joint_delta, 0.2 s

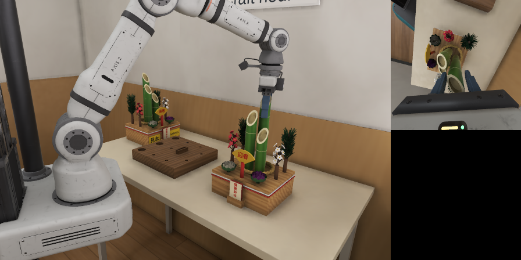R joints 2 27 85 0 69 42, 627 -21 277, -2 0 -100, 69 72 -1, 43. Torso joints 433. Base. Camera 69 -748 507, 37 87 -31, 92 -39 1

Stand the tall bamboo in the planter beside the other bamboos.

R500489468500543500500 B500500500
